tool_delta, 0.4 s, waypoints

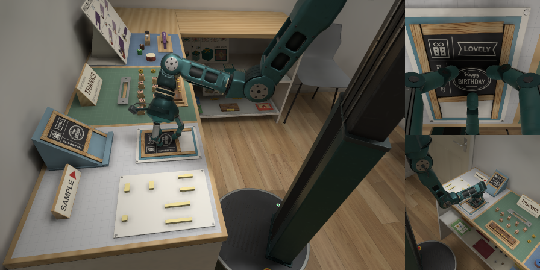R -91 582 608, 0 100 0, 36 0 93, 47, tips 0 -32 152, 28 16 152, -27 16 153. Base. Camera 1456, 5 68 73, 100 -7 0

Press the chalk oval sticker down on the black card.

R503498492501501500501t500500500i500500500m500500500 B500500500
